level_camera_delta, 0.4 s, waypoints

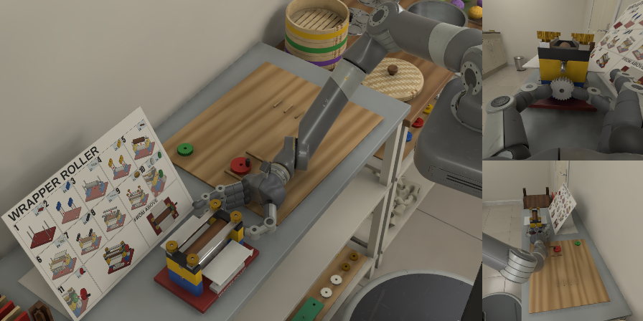R -42 1345 1094, -58 7 -81, -81 0 58, 31, tips 0 -30 158, 30 95 176, 0 25 159, -30 94 176. Base. Camera 1397, -1 71 70, 100 2 0

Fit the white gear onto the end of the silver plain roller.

R495500493500500500484t500509497i500500500m500485493r500500500 B500500500
